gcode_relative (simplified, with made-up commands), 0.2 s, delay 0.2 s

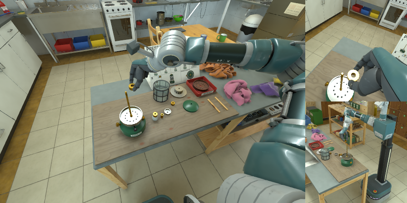R 508 -85 307, -3 42 -91, 100 9 1, 12, tips 15 27 124, 15 64 125, 7 45 63, -10 43 56, -22 42 51. Base. Head -20 48. Camera 127 -31 627, 63 -23 -74, -34 -94 0

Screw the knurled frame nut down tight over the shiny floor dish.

G91 G1 X0.7 Y11.0 Z-5.5 A0.0 B0.0 C0.0 S0.0
